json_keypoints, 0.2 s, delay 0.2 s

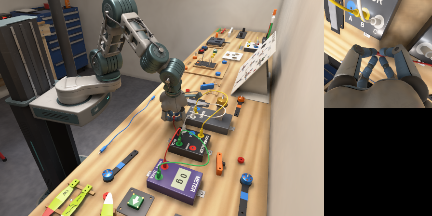R 532 13 41, -3 36 -93, -53 -80 -29, 15, tips 0 -17 156, 18 0 157, 0 17 157, -14 0 155. Base. Camera 677 -719 570, -22 81 -55, 96 26 1
{"arm": {"points": [536.0, -30.1, 152.4, 541.5, 27.2, 45.7, 523.1, -0.4, 35.6], "thumb": [0.0, -16.8, 156.2], "index": [18.4, 0.0, 157.0], "middle": [0.0, 16.8, 157.1], "ring": [-13.6, 0.0, 155.0]}, "base": [0.0, 0.0, 0.000]}

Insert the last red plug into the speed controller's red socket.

{"arm": {"points": [508.3, -14.0, 168.6, 555.1, 37.8, 69.9, 538.0, 17.0, 55.5], "thumb": [0.0, -16.5, 155.5], "index": [14.5, 0.0, 155.3], "middle": [0.0, 12.7, 155.0], "ring": [-13.6, 0.0, 154.9]}}
